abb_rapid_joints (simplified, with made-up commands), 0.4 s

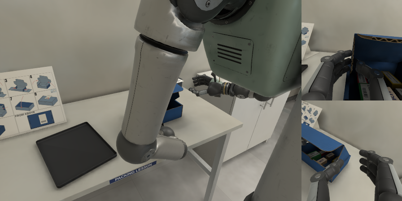R joints -5 59 -60 116 40 -3 102, 467 -190 187, 90 40 -19, 44 -81 38, 39, tips 0 -30 145, 23 28 147, 0 27 147, -23 28 146. L joints 9 15 -78 69 79 2 126, 519 106 120, 99 3 11, 3 -100 0, 0, tips 0 8 144, 23 -7 145, 0 -8 146, -23 -11 144. Torso joints 869. Base. Camera -189 439 577, 76 -43 -48, -48 -88 2
T_ROB_R: MoveAbsJ [-5.1,58.5,-60.0,116.2,39.7,-3.2,102.4], v10, fine, tool0;
T_ROB_R: g_MoveTo 39.3;
T_ROB_R: Set_thumb [0.0,-29.5,144.6];
T_ROB_R: Set_index [23.0,27.5,146.5];
T_ROB_R: Set_middle [0.0,27.5,146.6];
T_ROB_R: Set_ring [-23.0,28.3,146.3];
T_ROB_L: MoveAbsJ [8.5,15.4,-77.7,69.3,78.8,1.5,125.6], v10, fine, tool0;
T_ROB_L: g_MoveTo 0.0;
T_ROB_L: Set_thumb [0.0,8.5,143.7];
T_ROB_L: Set_index [23.0,-7.1,145.1];
T_ROB_L: Set_middle [0.0,-7.6,145.9];
T_ROB_L: Set_ring [-23.0,-11.3,144.2];
Set_torso [869.0];
Set_base [0.0,0.0,0.0];

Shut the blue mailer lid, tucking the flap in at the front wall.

T_ROB_R: MoveAbsJ [8.1,72.3,-56.3,130.0,12.1,-17.6,103.0], v200, fine, tool0;
T_ROB_R: g_MoveTo 45.4;
T_ROB_R: Set_thumb [0.0,-32.6,144.6];
T_ROB_R: Set_index [23.0,30.5,146.5];
T_ROB_R: Set_middle [0.0,30.5,146.6];
T_ROB_R: Set_ring [-23.0,30.3,146.3];
T_ROB_L: MoveAbsJ [8.5,15.5,-77.8,69.4,78.7,1.5,125.4], v10, fine, tool0;
T_ROB_L: Set_thumb [0.0,1.5,140.6];
T_ROB_L: Set_index [23.0,0.0,142.2];
T_ROB_L: Set_middle [0.0,0.1,142.8];
T_ROB_L: Set_ring [-23.0,-11.1,144.2];
Set_base [-0.2,0.1,0.0];
